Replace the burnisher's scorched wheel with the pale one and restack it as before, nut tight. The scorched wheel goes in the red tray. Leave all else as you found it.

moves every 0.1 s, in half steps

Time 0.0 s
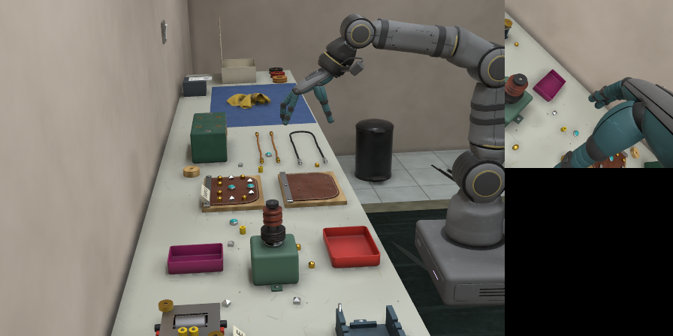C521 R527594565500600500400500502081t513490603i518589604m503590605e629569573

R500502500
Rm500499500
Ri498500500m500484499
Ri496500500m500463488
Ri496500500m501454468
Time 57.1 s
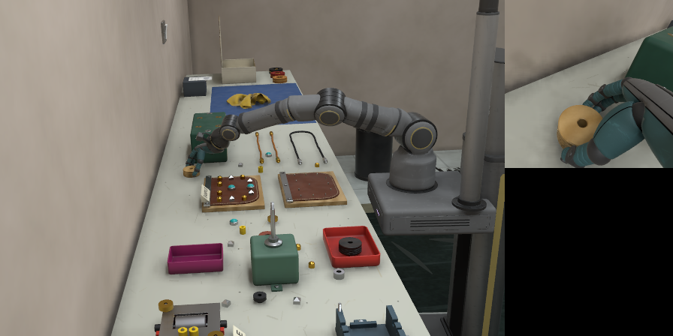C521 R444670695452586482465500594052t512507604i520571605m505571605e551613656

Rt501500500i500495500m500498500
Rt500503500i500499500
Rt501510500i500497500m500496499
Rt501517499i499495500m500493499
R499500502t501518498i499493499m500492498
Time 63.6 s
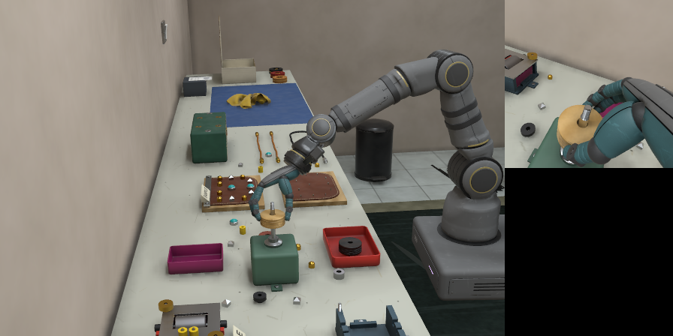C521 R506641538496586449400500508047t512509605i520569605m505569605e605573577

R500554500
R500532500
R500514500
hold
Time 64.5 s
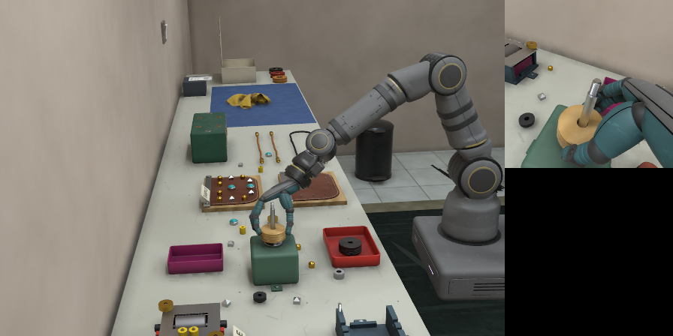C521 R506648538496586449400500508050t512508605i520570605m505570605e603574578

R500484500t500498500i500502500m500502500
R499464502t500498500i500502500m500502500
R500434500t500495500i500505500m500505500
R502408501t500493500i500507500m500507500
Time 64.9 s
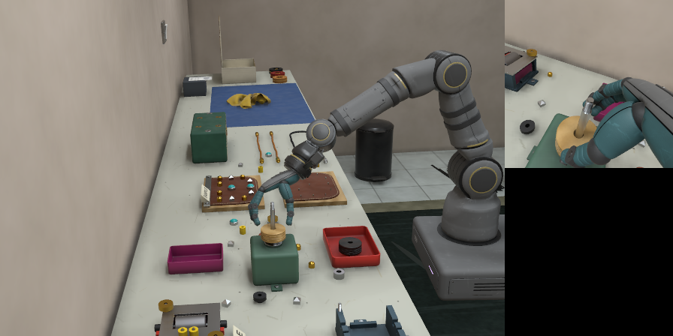C521 R506640538496586449400500508058t512504605i520574605m505574605e605573577

R509394499504500500500
R520394497509500499500
R549424488522500498500
R576460483533500497500
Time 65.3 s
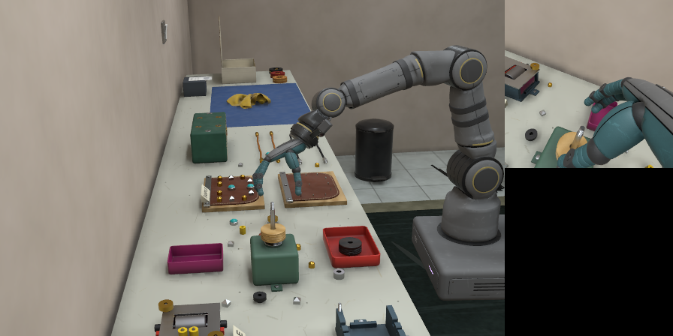C521 R511623536497590456400500508067t512499605i520578605m505578605e613571576

R594490477542500496500
R597510478544500497500t501501500
R595534480544500497500
R590556480539500497500
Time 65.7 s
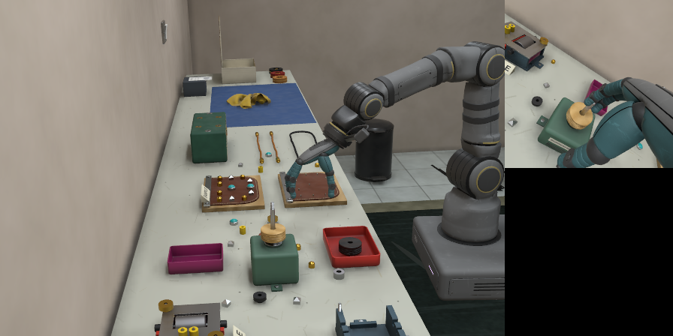C521 R529626533498598481400500508066t513500605i520579605m505579605e625569577

R576584483533500497500
R560602488527500497500
R541618492520500497500
R528624493513500499500
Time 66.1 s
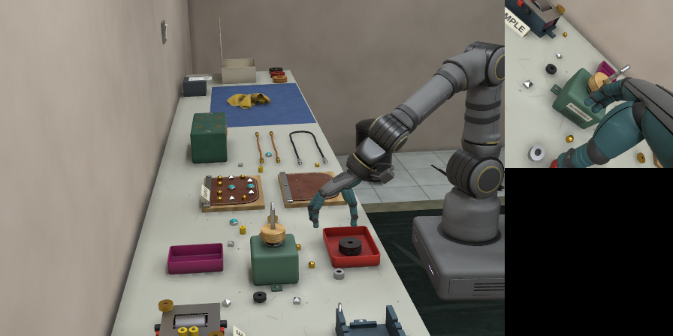C521 R539644531500600497400500508066t513500605i520579605m505579605e626569576

R517622494509500499500
R511614498
R507592498
R504566500
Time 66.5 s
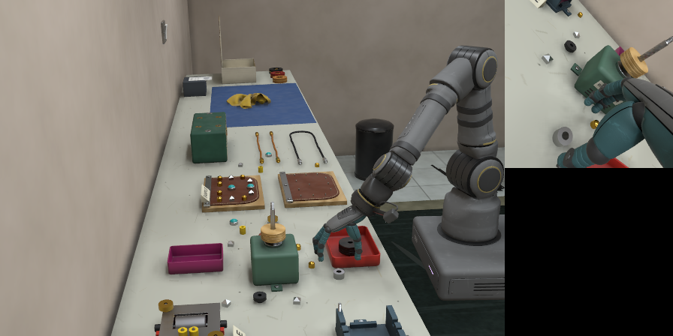C521 R541662531500600500400500508066t513500605i520579605m505579605e618570573

R500536500
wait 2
R499502502500500500500
hold
R499504502t500502500i500497500m500497500
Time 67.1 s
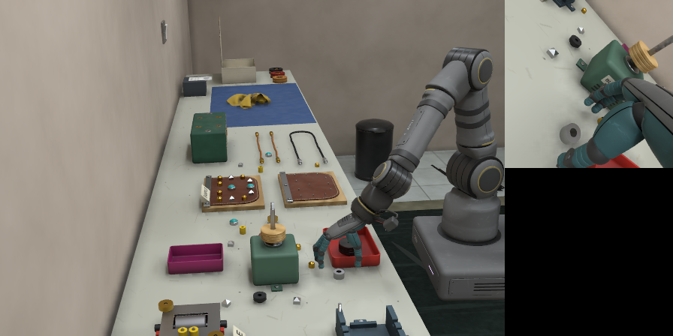C521 R541665531500600500400500508065t513500605i520578605m505578605e615571572

R499514502t500507500i500492500m500492500
R501526503t500511500i500488500m500488500
R501534503t500510500m500493500
R500534504t500503500m500495500
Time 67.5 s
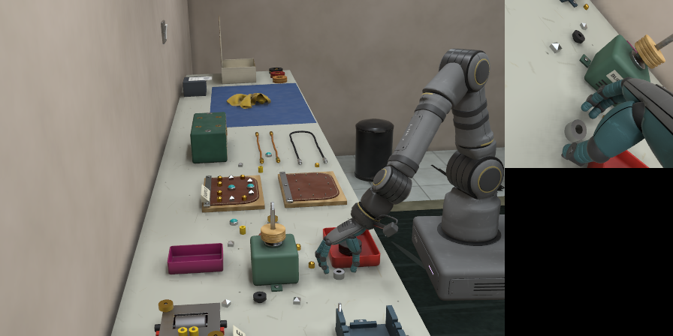C521 R541669531500600500400500508044t513511605i520567605m505568605e613571571

R501524503t500503500i500498500m500497500
Rt500501500i500498500m500498500
Rt500507499i499495499m500496499
Rt500500499i500499500m500499500
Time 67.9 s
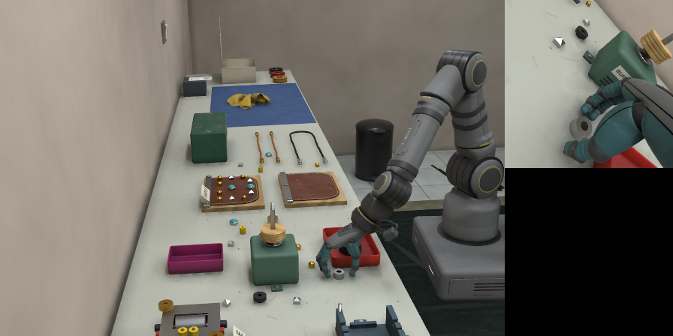C521 R541671531500600500400500508037t513514604i520563605m505564605e612572570

Rt499500500i500501500
Rt500502500i500498500m500498500
Rt500505500i500495500m500495500
hold
Rt500504500i500496500m500495500
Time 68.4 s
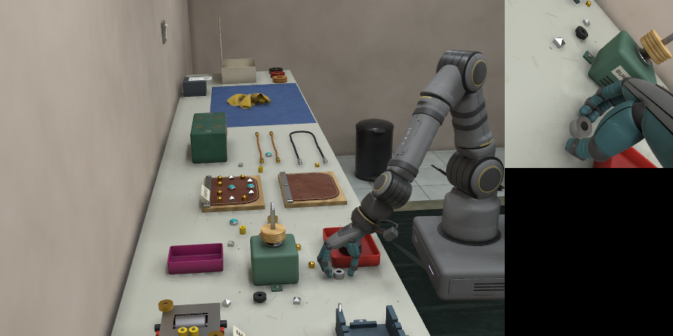C521 R541671531500600500400500508031t513517604i520560605m505561605e612572570

Rt500504500i500495500m500495500
Rt500504500m501495500
Rt500504500i500495500m501495500
Rt500504500i500495500m500495500
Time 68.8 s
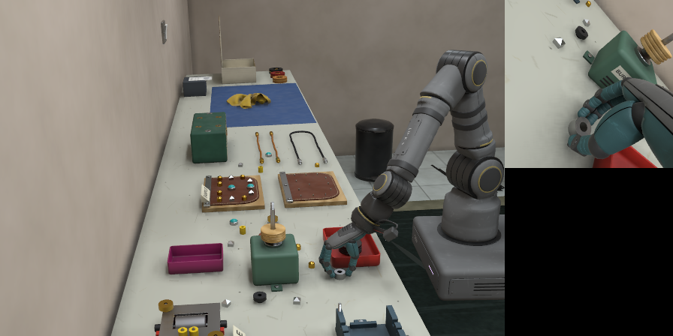C521 R541671531500600500400500508021t513521604i520555605m506555605e612572570

Rt500504500i500495500m500495500
Rt500499500i500495500m500500499
Rt500504499i500499499m500498499
Rt501512497i499497498m499495498
